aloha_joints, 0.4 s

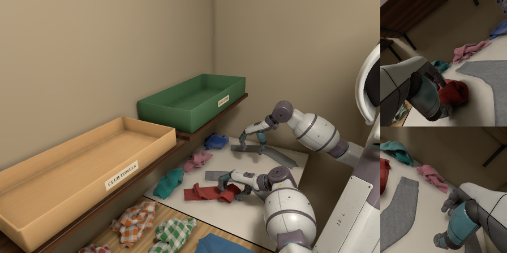R joints 3 13 -4 126 10 -82 7, 518 -206 887, 3 1 -100, 100 9 3, 60, tips 21 18 153, 30 98 155, 5 98 154. L joints 15 34 -61 119 -39 -74 79, 486 62 813, 45 5 -89, -88 -9 -46, 45, tips 22 -28 152, 30 -92 154, 6 -95 154. Torso joints 569. Base. Camera 81 824 1518, 57 -71 -41, -79 -61 -5
[0.259, 0.602, -1.058, 2.084, -0.675, -1.283, 1.384, 0.38, 0.022, -0.028, 0.152, 0.030, -0.092, 0.154, 0.006, -0.095, 0.154, 0.048, 0.227, -0.069, 2.201, 0.179, -1.430, 0.117, 0.50, 0.021, 0.018, 0.153, 0.030, 0.098, 0.155, 0.005, 0.098, 0.154, 0.569, 0.000, 0.000, 0.000]

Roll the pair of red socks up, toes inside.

[0.256, 0.601, -1.059, 2.077, -0.694, -1.276, 1.395, 0.28, 0.022, -0.034, 0.152, 0.030, -0.085, 0.154, 0.006, -0.088, 0.154, 0.049, 0.227, -0.069, 2.201, 0.179, -1.430, 0.117, 0.50, 0.021, 0.018, 0.153, 0.030, 0.099, 0.155, 0.005, 0.098, 0.154, 0.569, 0.000, 0.000, 0.000]
